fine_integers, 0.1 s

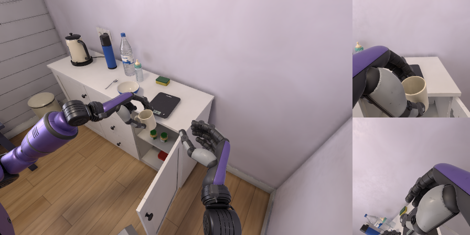R 692 113 598, 8 100 0, 100 -8 0, 39, tips 27 50 217, 36 114 219, 7 116 219, -22 118 213, -49 122 191. L 678 422 455, 52 -39 -76, -81 -51 -29, 73, tips 27 -32 218, 41 -134 219, 11 -129 219, -18 -75 98, -39 -73 89. Camera 334 -175 1121, 49 51 -70, 73 -69 2
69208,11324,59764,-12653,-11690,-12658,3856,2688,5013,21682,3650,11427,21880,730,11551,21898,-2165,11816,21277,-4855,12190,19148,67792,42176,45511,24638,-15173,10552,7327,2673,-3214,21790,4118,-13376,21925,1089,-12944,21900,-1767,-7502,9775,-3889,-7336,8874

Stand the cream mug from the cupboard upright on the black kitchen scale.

69222,11342,59758,-12636,-11700,-12646,4394,2622,4679,21721,3647,11674,21941,730,11743,21877,-2170,11848,21282,-4848,12168,19146,71722,44344,48957,24775,-15500,10138,5881,2904,-5818,21366,4014,-12378,21813,1075,-11639,21580,-1837,-7501,9812,-3772,-7334,8956
